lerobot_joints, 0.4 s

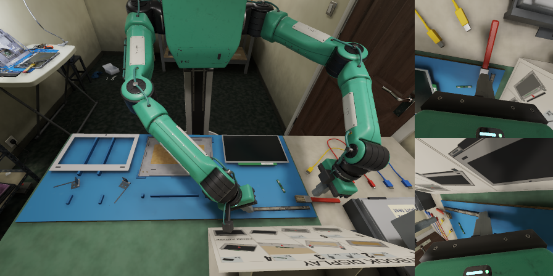R joints 72 2 -89 40 -71 54 -149, 753 95 25, 5 58 -81, -7 -81 -59, 0. L joints 84 37 -101 59 -78 72 -76, 739 332 67, -1 -16 -99, 100 -9 0, 0. Torso joints 714. Base. Camera 989 -106 640, -68 12 -72, 13 99 5
{"right_j1.pos": 71.6, "right_j2.pos": 1.6, "right_j3.pos": -88.8, "right_j4.pos": 40.0, "right_j5.pos": -71.4, "right_j6.pos": 53.6, "right_j7.pos": -148.9, "right_grip.pos": 0, "left_j1.pos": 83.6, "left_j2.pos": 37.3, "left_j3.pos": -101.2, "left_j4.pos": 59.0, "left_j5.pos": -77.6, "left_j6.pos": 71.8, "left_j7.pos": -76.3, "left_grip.pos": 0, "t1.pos": 714.5, "forward.pos": 0.0, "left.pos": 0.0, "turn_left.pos": 0.0}

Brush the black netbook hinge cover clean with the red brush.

{"right_j1.pos": 71.1, "right_j2.pos": 0.3, "right_j3.pos": -88.6, "right_j4.pos": 37.9, "right_j5.pos": -71.3, "right_j6.pos": 53.7, "right_j7.pos": -150.0, "right_grip.pos": 1, "left_j1.pos": 79.6, "left_j2.pos": 37.6, "left_j3.pos": -95.9, "left_j4.pos": 53.4, "left_j5.pos": -69.6, "left_j6.pos": 72.7, "left_j7.pos": -85.2, "left_grip.pos": 31, "t1.pos": 714.3, "forward.pos": -0.1, "left.pos": -0.1, "turn_left.pos": 0.0}
